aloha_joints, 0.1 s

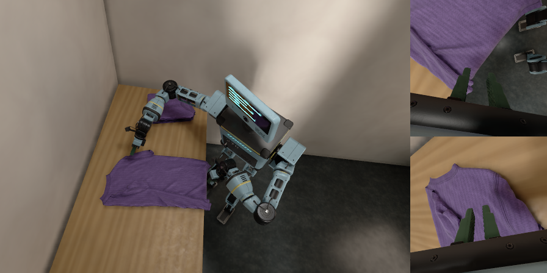R joints 79 82 -65 103 70 -52 -100, 527 -499 120, 53 0 -85, -69 -59 -43, 16. L joints 105 18 -94 130 66 -84 -7, 325 -11 123, 16 -20 -97, -85 47 -24, 30. Torso joints 427. Base. Camera 978 211 1436, -53 -28 -80, -64 76 16
[1.834, 0.312, -1.633, 2.263, 1.153, -1.462, -0.123, 0.27, 1.370, 1.436, -1.129, 1.805, 1.213, -0.902, -1.737, 0.14, 0.427, 0.000, 0.000, 0.000]

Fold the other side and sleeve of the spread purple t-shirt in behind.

[1.833, 0.320, -1.633, 2.260, 1.154, -1.456, -0.133, 0.27, 1.373, 1.426, -1.128, 1.801, 1.209, -0.910, -1.735, 0.14, 0.427, -0.028, -0.025, 0.006]
